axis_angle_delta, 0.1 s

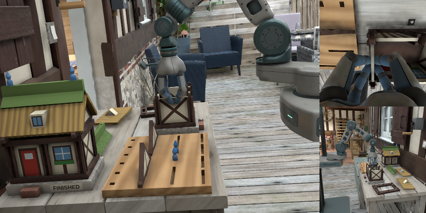R 504 -214 134, -2 1 -100, -73 -69 0, 10, tips 0 -15 155, 14 0 156, 0 14 156, -14 0 156. Base. Camera 459 1105 460, 7 -96 -25, -99 -5 -10

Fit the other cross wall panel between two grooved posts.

position: 0.0 0.0 -0.3; rotation: -0.36 -0.93 0.05 0.1; gripper: 0.0; thumb: 0.0 0.1 -0.1; index: -0.2 0.0 -0.1; middle: 0.0 -0.2 -0.1; ring: 0.2 0.0 -0.1
base: 0.0 0.0 0.0
